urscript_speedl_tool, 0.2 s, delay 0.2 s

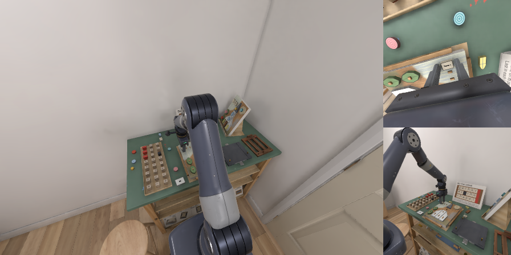R -58 658 555, 0 100 0, -35 0 94, 37. Base. Camera 702, 0 65 76, 100 0 0

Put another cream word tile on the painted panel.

speedl(in_tool([0.014, 0.019, -0.073, 0.00, 0.00, 0.00]), a=5)
rq_move(168)
set_base([0.000, 0.000, 0.00])
